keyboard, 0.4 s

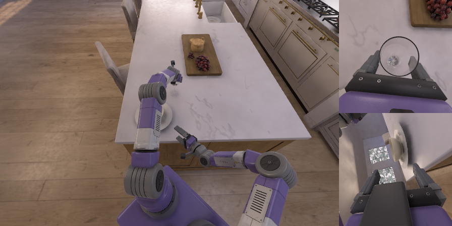R 50 787 385, -65 21 73, 14 98 -16, 94. L 41 747 800, 11 79 60, 98 -1 -17, 79. Camera 1816, 0 83 56, 100 0 0

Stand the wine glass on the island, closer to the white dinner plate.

L> r17 w1 x6
